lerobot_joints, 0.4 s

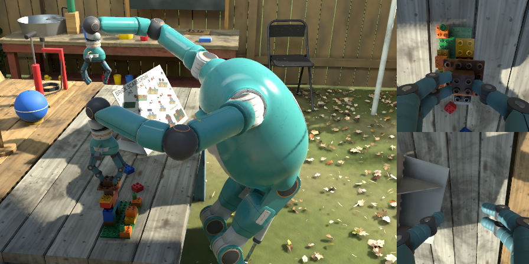R joints 130 90 -90 87 108 -98 43, 523 -397 280, 1 0 -100, 95 -32 1, 54, tips 0 -36 146, 12 35 147, -12 34 146. L joints 103 68 -65 98 -85 96 35, 523 219 160, -4 1 -100, 94 -33 -4, 25, tips 0 21 144, 12 -22 146, -12 -21 146. Torso joints 390. Base. Camera 542 1441 887, -22 -87 -43, -97 25 0
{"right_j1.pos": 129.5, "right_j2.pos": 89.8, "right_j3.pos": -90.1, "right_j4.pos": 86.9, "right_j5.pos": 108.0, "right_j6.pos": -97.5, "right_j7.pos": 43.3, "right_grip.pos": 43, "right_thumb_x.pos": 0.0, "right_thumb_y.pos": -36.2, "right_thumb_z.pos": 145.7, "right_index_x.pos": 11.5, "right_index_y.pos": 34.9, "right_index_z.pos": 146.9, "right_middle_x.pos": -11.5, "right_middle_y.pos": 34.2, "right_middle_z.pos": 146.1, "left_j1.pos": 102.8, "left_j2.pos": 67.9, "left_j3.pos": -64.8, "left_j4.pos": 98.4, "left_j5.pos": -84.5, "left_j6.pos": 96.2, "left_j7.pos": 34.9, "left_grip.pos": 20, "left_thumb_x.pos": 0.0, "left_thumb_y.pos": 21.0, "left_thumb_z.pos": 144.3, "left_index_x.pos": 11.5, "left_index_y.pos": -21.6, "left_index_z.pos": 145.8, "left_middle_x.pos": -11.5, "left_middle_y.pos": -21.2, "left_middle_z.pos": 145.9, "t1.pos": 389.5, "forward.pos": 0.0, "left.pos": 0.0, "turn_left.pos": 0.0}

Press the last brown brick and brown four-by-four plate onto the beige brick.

{"right_j1.pos": 129.5, "right_j2.pos": 89.6, "right_j3.pos": -90.1, "right_j4.pos": 86.7, "right_j5.pos": 108.0, "right_j6.pos": -97.5, "right_j7.pos": 43.3, "right_grip.pos": 42, "right_thumb_x.pos": 0.0, "right_thumb_y.pos": -36.2, "right_thumb_z.pos": 145.8, "right_index_x.pos": 11.5, "right_index_y.pos": 34.9, "right_index_z.pos": 147.0, "right_middle_x.pos": -11.5, "right_middle_y.pos": 34.0, "right_middle_z.pos": 146.0, "left_j1.pos": 102.0, "left_j2.pos": 67.7, "left_j3.pos": -65.1, "left_j4.pos": 98.4, "left_j5.pos": -85.2, "left_j6.pos": 95.4, "left_j7.pos": 34.8, "left_grip.pos": 8, "left_thumb_x.pos": 0.0, "left_thumb_y.pos": -3.3, "left_thumb_z.pos": 133.2, "left_index_x.pos": 11.5, "left_index_y.pos": -2.2, "left_index_z.pos": 139.1, "left_middle_x.pos": -11.5, "left_middle_y.pos": -0.8, "left_middle_z.pos": 138.5, "t1.pos": 389.3, "forward.pos": 0.0, "left.pos": 0.0, "turn_left.pos": 0.0}
